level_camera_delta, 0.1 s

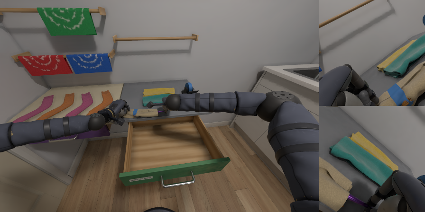R 39 436 493, 1 98 21, -10 -20 97, 0, tips 15 39 125, 17 50 125, 6 45 63, -10 43 56, -22 42 51. L -192 430 491, 23 81 55, -18 59 -79, 0, tips 21 -44 81, 17 -48 125, 7 -43 75, -10 -40 66, -22 -39 60. Base. Head 0 39. Camera 1259, 0 63 78, 100 0 0

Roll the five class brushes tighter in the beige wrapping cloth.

R504500500t503516494i501492497m500500500r500500500l501500500 L500500500t500500501i500500500m500500500r500500500l500500500 B500500500
